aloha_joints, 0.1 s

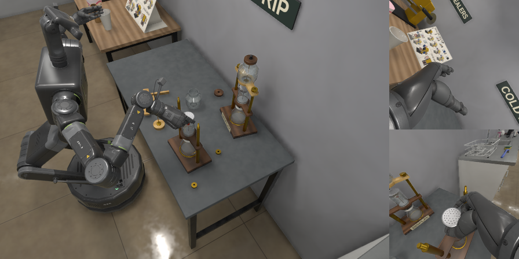R joints 85 68 -56 124 47 -88 119, 545 -314 277, 56 35 -75, 54 -84 0, 36, tips 15 11 124, 15 78 125, 6 45 63, -10 43 56, -22 42 51. L joints -6 22 110 143 91 -79 87, 199 491 369, 95 -30 12, -31 -95 7, 96, tips 15 12 123, 21 -106 124, 4 -106 125, -13 -107 122, -28 -104 102. Torso joints 181. Base. Camera 402 -1025 1138, 14 59 -79, 97 -23 0
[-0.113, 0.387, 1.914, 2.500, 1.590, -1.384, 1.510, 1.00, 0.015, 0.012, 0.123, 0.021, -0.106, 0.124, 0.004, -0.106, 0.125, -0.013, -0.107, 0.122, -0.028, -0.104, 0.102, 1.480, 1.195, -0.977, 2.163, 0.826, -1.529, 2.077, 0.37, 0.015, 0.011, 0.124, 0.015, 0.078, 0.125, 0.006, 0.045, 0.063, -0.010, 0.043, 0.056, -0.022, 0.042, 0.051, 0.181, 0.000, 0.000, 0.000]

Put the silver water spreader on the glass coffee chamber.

[-0.113, 0.387, 1.914, 2.500, 1.590, -1.385, 1.510, 1.00, 0.015, 0.012, 0.123, 0.021, -0.106, 0.124, 0.004, -0.106, 0.125, -0.013, -0.107, 0.122, -0.028, -0.104, 0.102, 1.469, 1.200, -0.979, 2.163, 0.818, -1.518, 2.080, 0.21, 0.016, 0.024, 0.123, 0.016, 0.066, 0.123, 0.006, 0.045, 0.063, -0.011, 0.043, 0.055, -0.022, 0.042, 0.051, 0.181, 0.000, 0.000, 0.000]
